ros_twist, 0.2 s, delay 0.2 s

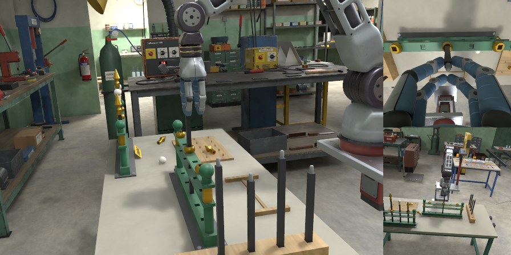R 832 -28 295, 0 -1 -100, 1 -100 1, 9, tips 17 -11 146, 18 14 147, -18 6 146, -18 -7 146. Base. Camera 1014 917 505, -18 -95 -26, -98 20 -5

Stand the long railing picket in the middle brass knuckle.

twist: {linear: {x: 0.000, y: 0.000, z: 0.000}, angular: {x: 0.00, y: 0.00, z: 0.00}}
gripper: {position: 0.019}
thumb: {thumb_x: 0.000, thumb_y: -0.035, thumb_z: 0.004}
index: {index_x: 0.000, index_y: 0.038, index_z: 0.002}
middle: {middle_x: 0.000, middle_y: 0.047, middle_z: 0.003}
ring: {ring_x: 0.000, ring_y: -0.047, ring_z: 0.003}
cmd_vel: {linear: {x: 0.000, y: 0.000}, angular: {z: 0.00}}
